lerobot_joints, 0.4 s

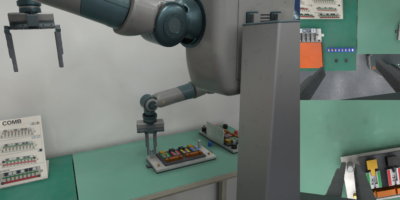R joints 53 5 -92 85 -133 84 -70, 498 73 57, 9 -4 -100, -44 -90 0, 22. L joints 9 108 1 117 110 -91 26, 400 529 535, 0 0 -100, 0 -100 0, 128. Torso joints 928. Base. Camera -500 593 608, 86 -45 -25, -48 -88 -5
{"right_j1.pos": 52.5, "right_j2.pos": 4.9, "right_j3.pos": -92.3, "right_j4.pos": 85.3, "right_j5.pos": -132.5, "right_j6.pos": 84.3, "right_j7.pos": -69.7, "right_grip.pos": 17, "left_j1.pos": 9.3, "left_j2.pos": 107.8, "left_j3.pos": 0.9, "left_j4.pos": 117.4, "left_j5.pos": 110.4, "left_j6.pos": -91.0, "left_j7.pos": 26.3, "left_grip.pos": 100, "t1.pos": 927.5, "forward.pos": 0.0, "left.pos": 0.0, "turn_left.pos": 0.0}

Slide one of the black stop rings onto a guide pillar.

{"right_j1.pos": 54.9, "right_j2.pos": 7.3, "right_j3.pos": -90.9, "right_j4.pos": 92.1, "right_j5.pos": -130.5, "right_j6.pos": 88.2, "right_j7.pos": -67.1, "right_grip.pos": 17, "left_j1.pos": 9.2, "left_j2.pos": 107.9, "left_j3.pos": 1.0, "left_j4.pos": 117.4, "left_j5.pos": 110.5, "left_j6.pos": -91.0, "left_j7.pos": 26.3, "left_grip.pos": 100, "t1.pos": 927.5, "forward.pos": 0.0, "left.pos": 0.1, "turn_left.pos": 0.0}
